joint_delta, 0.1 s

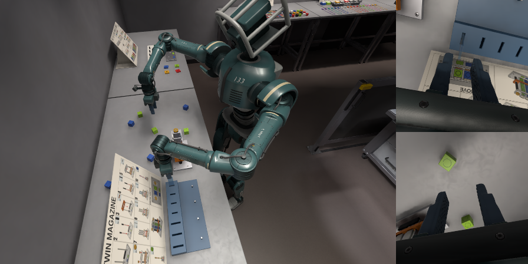R joints 102 63 -112 111 -88 78 81, 418 -299 169, -1 0 -100, -57 -82 1, 40. L joints 83 28 -89 81 85 -87 33, 520 124 152, -2 -1 -100, 35 94 -1, 26. Torso joints 501. Base. Camera 626 581 919, -34 -58 -74, -86 51 -1

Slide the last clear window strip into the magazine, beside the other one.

L494497498496495505499500 B500500500
